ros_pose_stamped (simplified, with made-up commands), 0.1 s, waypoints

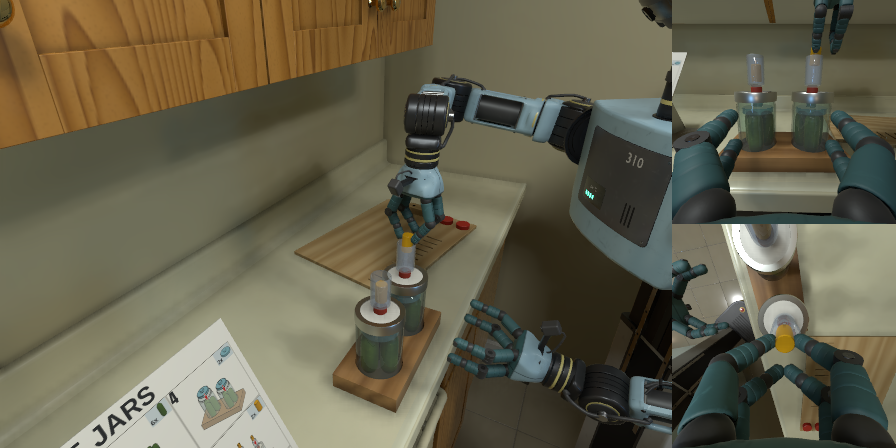R 437 -60 243, 5 2 -100, 76 -65 2, 15, tips 19 -14 131, 19 17 131, -19 7 128, -19 -7 128. L 360 77 115, 86 -48 17, -49 -87 0, 96, tips 19 57 131, 19 -56 131, -19 -56 131, -19 56 131. Base. Camera 576 637 622, 1 -89 -46, -100 0 -3
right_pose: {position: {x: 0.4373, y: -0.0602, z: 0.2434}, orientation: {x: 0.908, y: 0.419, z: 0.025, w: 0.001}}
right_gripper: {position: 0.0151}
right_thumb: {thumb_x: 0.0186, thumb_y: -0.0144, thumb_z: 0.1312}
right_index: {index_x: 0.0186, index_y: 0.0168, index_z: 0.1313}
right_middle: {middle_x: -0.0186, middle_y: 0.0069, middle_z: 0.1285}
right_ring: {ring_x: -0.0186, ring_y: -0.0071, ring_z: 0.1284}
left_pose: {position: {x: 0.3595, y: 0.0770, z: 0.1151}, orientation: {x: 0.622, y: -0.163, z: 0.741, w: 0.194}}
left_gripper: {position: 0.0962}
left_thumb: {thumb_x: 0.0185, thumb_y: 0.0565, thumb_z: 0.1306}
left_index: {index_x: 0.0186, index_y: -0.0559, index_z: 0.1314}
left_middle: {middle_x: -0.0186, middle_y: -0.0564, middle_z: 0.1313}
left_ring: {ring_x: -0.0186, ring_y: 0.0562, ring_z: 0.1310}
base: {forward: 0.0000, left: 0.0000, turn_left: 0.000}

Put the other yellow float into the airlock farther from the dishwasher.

right_pose: {position: {x: 0.4372, y: -0.0602, z: 0.2432}, orientation: {x: 0.908, y: 0.419, z: 0.025, w: 0.001}}
right_gripper: {position: 0.0001}
right_thumb: {thumb_x: 0.0186, thumb_y: -0.0114, thumb_z: 0.1302}
right_index: {index_x: 0.0186, index_y: 0.0108, index_z: 0.1293}
right_middle: {middle_x: -0.0186, middle_y: 0.0059, middle_z: 0.1285}
right_ring: {ring_x: -0.0186, ring_y: -0.0061, ring_z: 0.1284}
left_pose: {position: {x: 0.3596, y: 0.0771, z: 0.1150}, orientation: {x: 0.626, y: -0.165, z: 0.738, w: 0.192}}
left_gripper: {position: 0.0961}
left_thumb: {thumb_x: 0.0185, thumb_y: 0.0573, thumb_z: 0.1305}
left_middle: {middle_x: -0.0186, middle_y: -0.0569, middle_z: 0.1311}
left_ring: {ring_x: -0.0186, ring_y: 0.0565, ring_z: 0.1308}
base: {forward: 0.0003, left: 0.0003, turn_left: 0.001}
